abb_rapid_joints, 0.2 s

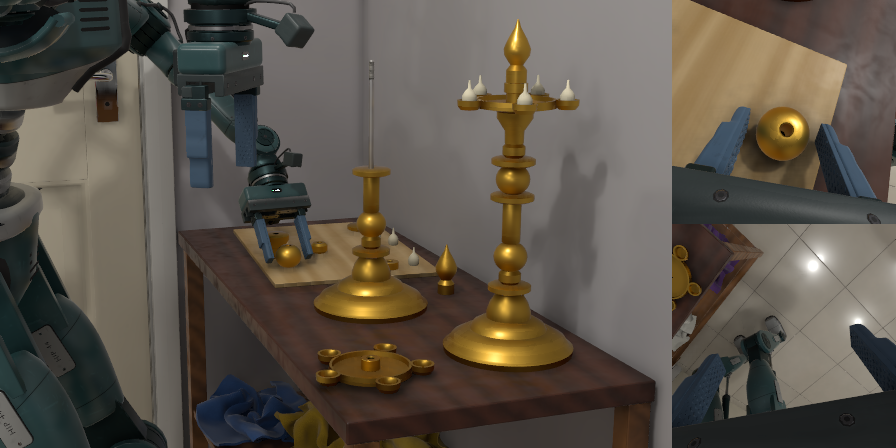R joints 93 95 -87 129 -86 95 -127, 301 -389 1020, 1 0 -100, -33 -94 -1, 110. L joints 41 73 -87 91 131 -31 -92, 376 316 751, 22 -60 -77, -94 -35 0, 58. Torso joints 425. Base. Camera 341 -1462 1199, 6 97 -22, 100 -7 0
T_ROB_R: MoveAbsJ [92.9,95.5,-86.7,129.1,-86.3,94.6,-126.9], vmax, fine, tool0;
T_ROB_R: g_MoveTo 110.0;
T_ROB_L: MoveAbsJ [41.5,72.5,-86.7,91.3,130.9,-31.3,-92.3], vmax, fine, tool0;
T_ROB_L: g_MoveTo 58.4;
Set_torso [425.1];
Set_base [0.0,0.0,0.0];

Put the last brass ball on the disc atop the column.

T_ROB_L: g_MoveTo 18.4;
Set_base [-0.1,0.1,0.0];
